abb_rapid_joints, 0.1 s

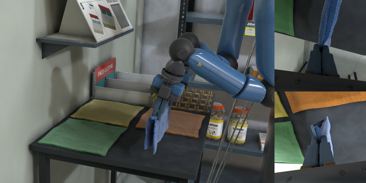R joints -57 3 115 -13 -112 -30, 326 72 971, 23 -4 -97, -96 15 -23, 7. L joints 10 -18 137 5 -104 73, 353 243 977, 26 -4 -96, -95 15 -26, 7. Torso joints 767. Base. Camera 294 1357 1395, 11 -95 -30, -99 -13 6
T_ROB_R: MoveAbsJ [-56.7,3.1,115.1,-13.2,-112.0,-29.8], vmax, fine, tool0;
T_ROB_R: g_MoveTo 7.1;
T_ROB_L: MoveAbsJ [9.7,-18.4,136.6,5.0,-103.7,73.0], vmax, fine, tool0;
T_ROB_L: g_MoveTo 6.7;
Set_torso [766.8];
Set_base [0.0,0.0,0.0];

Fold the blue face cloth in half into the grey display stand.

T_ROB_R: MoveAbsJ [-56.8,3.1,115.0,-13.7,-111.8,-29.8], vmax, fine, tool0;
T_ROB_R: g_MoveTo 6.3;
T_ROB_L: MoveAbsJ [10.5,-19.5,138.8,5.9,-102.3,72.6], vmax, fine, tool0;
T_ROB_L: g_MoveTo 4.7;
Set_base [0.1,0.1,0.0];
